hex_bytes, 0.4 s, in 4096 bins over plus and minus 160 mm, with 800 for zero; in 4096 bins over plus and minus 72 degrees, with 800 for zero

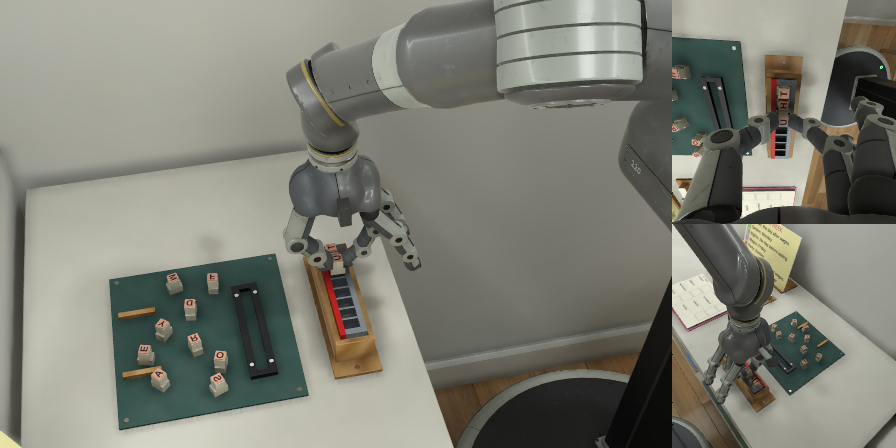R 9 912 826, 4 100 1, 98 -4 22, 8, tips 0 -18 175, 30 96 176, 0 14 178, -30 95 176. Camera 1001, 0 72 70, 100 -1 0

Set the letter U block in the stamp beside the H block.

8037FD86D800800800FFF800800800800800800800800800800800800
